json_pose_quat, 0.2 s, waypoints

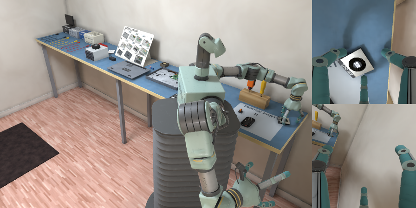R 177 -487 1099, 88 47 -8, 47 -88 -4, 142, tips 0 -82 147, 71 41 147, -71 41 147. L 641 210 840, 0 0 -100, 93 -37 0, 86, tips 0 51 147, 44 -25 147, -44 -25 147. Base. Camera -215 -1073 1788, 2 85 -53, 100 -3 -1
{"right": {"position": [0.177, -0.487, 1.099], "rotation": [0.177, -0.717, -0.163, -0.654], "gripper": 0.142, "thumb": [0.000, -0.082, 0.147], "index": [0.071, 0.041, 0.147], "middle": [-0.071, 0.041, 0.147]}, "left": {"position": [0.641, 0.210, 0.840], "rotation": [0.001, -0.829, -0.560, 0.002], "gripper": 0.086, "thumb": [0.000, 0.051, 0.147], "index": [0.044, -0.025, 0.147], "middle": [-0.044, -0.025, 0.147]}, "base": [0.000, 0.000, 0.000]}

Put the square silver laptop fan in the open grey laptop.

{"left": {"position": [0.641, 0.209, 0.834], "rotation": [0.000, -0.829, -0.560, 0.001], "thumb": [0.000, 0.052, 0.147], "index": [0.043, -0.025, 0.146], "middle": [-0.043, -0.025, 0.146]}}
